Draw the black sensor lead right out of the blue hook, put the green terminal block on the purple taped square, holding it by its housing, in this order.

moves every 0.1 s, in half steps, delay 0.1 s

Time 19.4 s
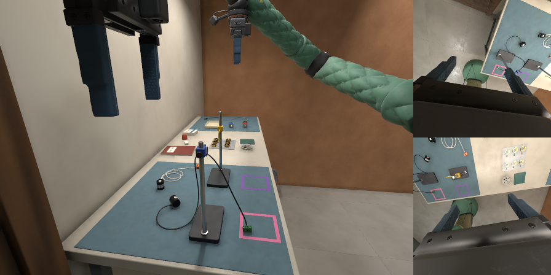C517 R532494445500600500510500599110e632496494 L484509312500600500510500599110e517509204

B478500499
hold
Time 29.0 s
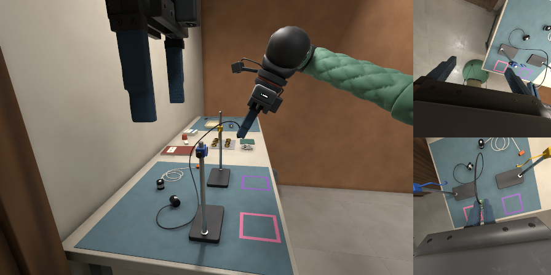C517 R521539375458590510523500597009e605487480 L488510312500600500510500599110e522509204

hold
hold
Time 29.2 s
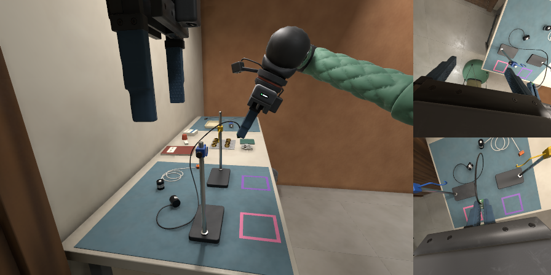C517 R521539375458590510523500597009e605488480 L488510312500600500510500599110e522509204

hold
R505510504500500497500
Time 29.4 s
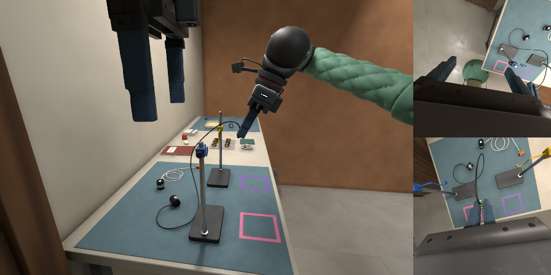C517 R521539375458590510523500597009e605487480 L488510312500600500510500599110e522509204

R509526509500500493500
R514546515498502489500
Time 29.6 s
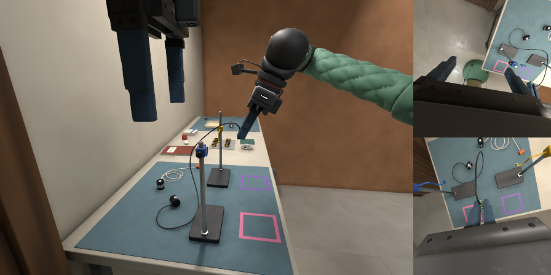C517 R521542377460591510523500597009e605489481 L488510312500600500510500599110e522509204

R518564520496502485500
R521578525494504481500e504540515
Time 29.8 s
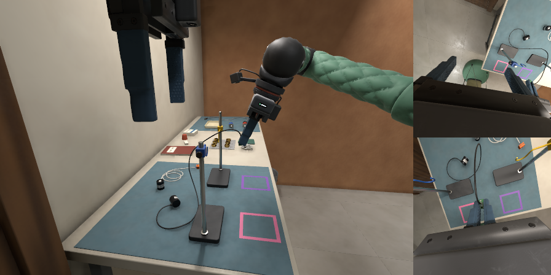C517 R523549379465593509524500597009e606493483 L488510312500600500510500599110e522509204

R523586529495504476500e504540515
R527584534495506476500e510544520
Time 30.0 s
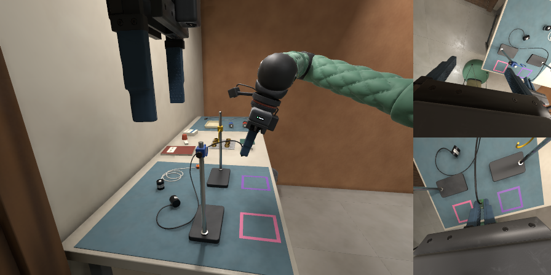C517 R525558382473596507525500597009e607497485 L488510312500600500510500599110e522509204

R531580539495506479500e516544519
R534568545496508485500
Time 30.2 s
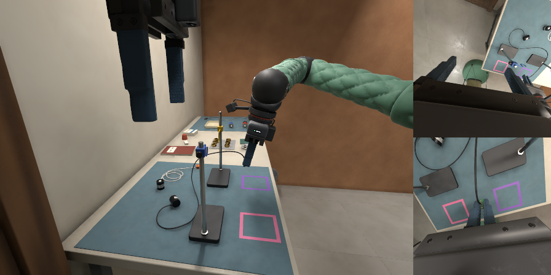C517 R528568387481598505527500596009e610502487 L488510312500600500510500599110e522509204

R538560550497510488500
R537552551497512490500
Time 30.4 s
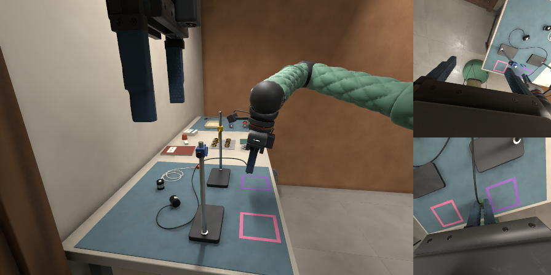C517 R532574392486599505531500595009e615507490 L488510312500600500510500599110e522509204

R533546546497510490500
R524540532499508494500
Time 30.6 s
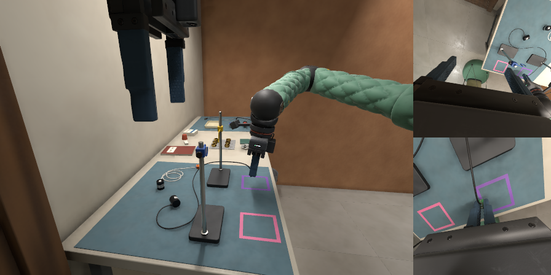C517 R536580397489599504535500594009e620511493 L488510312500600500510500599110e522509204

R516536516500504497500
R506528505
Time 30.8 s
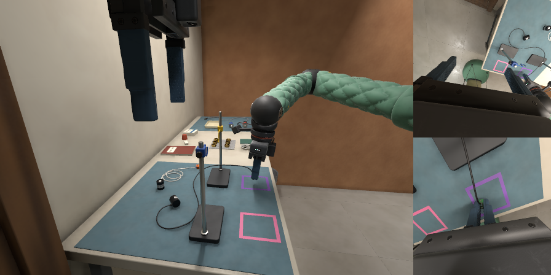C517 R537584399490599504536500593009e622514494 L488510312500600500510500599110e522509203

R503518500
R501508498
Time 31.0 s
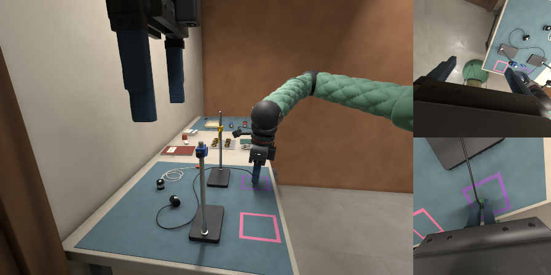C517 R538587400490599503536500593009e622515494 L488510312500600500510500599110e522509203

R501500498
hold
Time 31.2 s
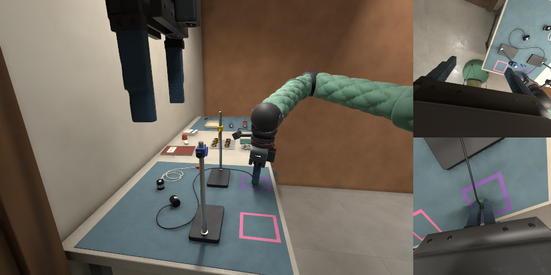C517 R538587400490599503536500593009e622515494 L488510312500600500510500599110e522509203

hold
R501498498500500500536
hold
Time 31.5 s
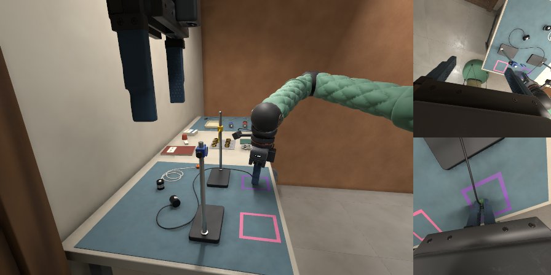C517 R538587400490599503536500593009e622515494 L488510312500600500510500599110e522509204

hold
hold
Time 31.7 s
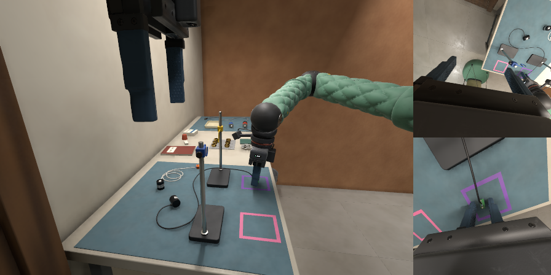C517 R537587400490599503536500593045e622515494 L488510312500600500510500599110e522509204

hold
hold
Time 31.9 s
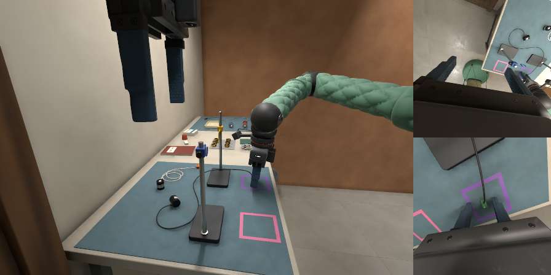C517 R537587400490599503536500593045e622515494 L488510312500600500510500599110e522509204

R502488497e492490497
R504472498
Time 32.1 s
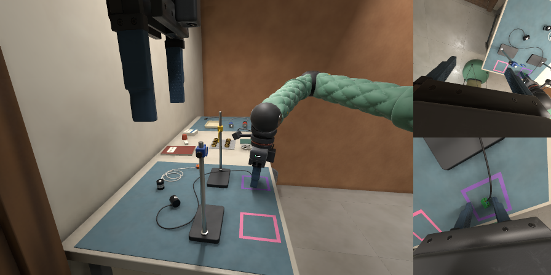C517 R537587400490599503536500593045e622514494 L488510312500600500510500599110e522509203

R507450497
R510430497
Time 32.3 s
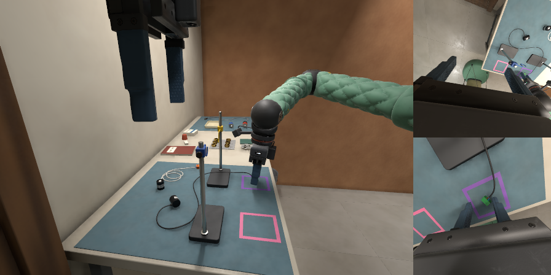C517 R538582400490599503536500593045e623513494 L488510312500600500510500599110e522509203

R510418497
R510416497e502470494
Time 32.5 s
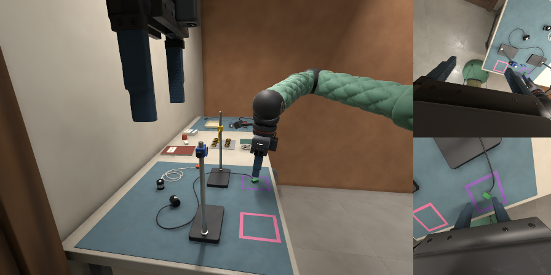C517 R539574400490599503536501593045e625511494 L488510312500600500510500599110e522509203

R508428496e497472493
R506446495
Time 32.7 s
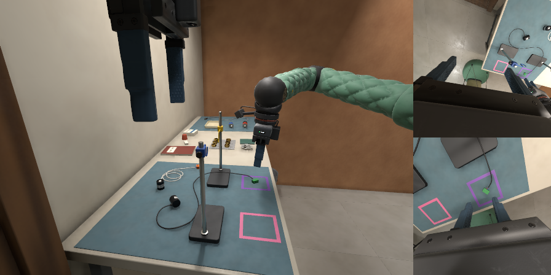C517 R540566399490599503536501593045e626508494 L488510312500600500510500599110e522509203

R504470498
hold
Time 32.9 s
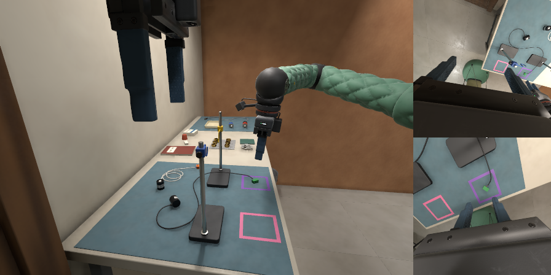C517 R540563399490599503536500593045e626507494 L488510312500600500510500599110e522509203

hold
hold
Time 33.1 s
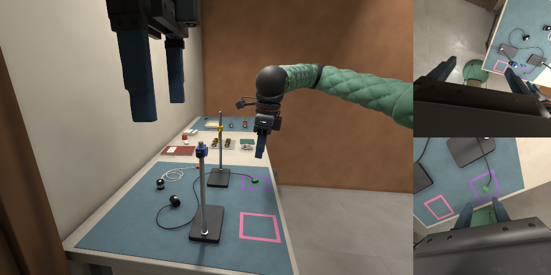C517 R540562399490599503536500593045e626507494 L488510312500600500510500599110e522509203

R502496497
hold
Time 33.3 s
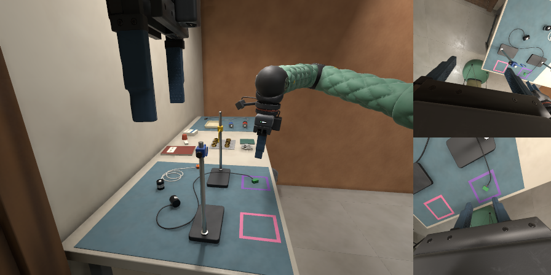C517 R540562399490599503536500593045e626507494 L488510312500600500510500599110e522509203

hold
R502496497
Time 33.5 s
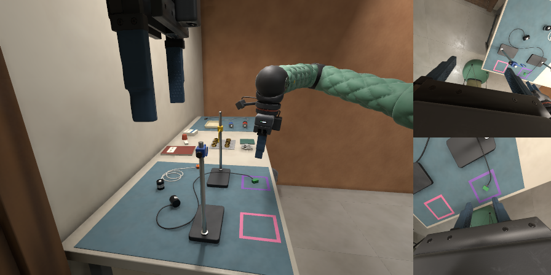C517 R540562399490599503536500593045e626507494 L488510312500600500510500599110e522509203

hold
hold
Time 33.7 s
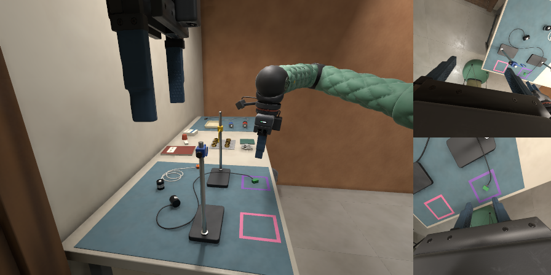C517 R540562399490599503536500593045e626507494 L488510312500600500510500599110e522509203

hold
hold
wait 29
done
